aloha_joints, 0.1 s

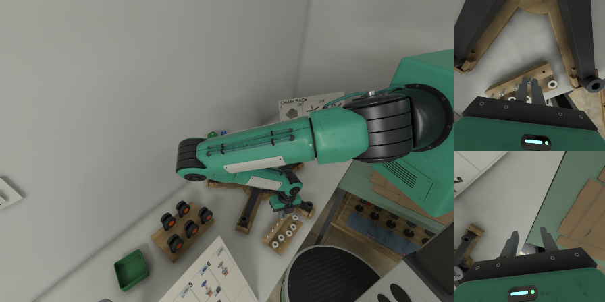R joints 73 47 -107 115 -115 69 101, 452 -207 167, 0 0 -100, -45 -89 0, 47. L joints 57 59 -125 126 30 -58 87, 250 278 59, 0 0 -100, -9 -100 0, 10. Torso joints 808. Base. Camera -168 610 852, 74 -19 -65, -30 -95 -5
[0.994, 1.028, -2.176, 2.205, 0.524, -1.015, 1.516, 0.09, 1.269, 0.827, -1.872, 2.012, -2.006, 1.207, 1.771, 0.43, 0.808, 0.000, 0.000, 0.000]

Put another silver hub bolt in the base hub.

[1.059, 1.060, -2.163, 2.263, 0.593, -1.050, 1.476, 0.00, 1.268, 0.827, -1.872, 2.012, -2.006, 1.206, 1.770, 0.43, 0.808, 0.000, 0.000, 0.000]
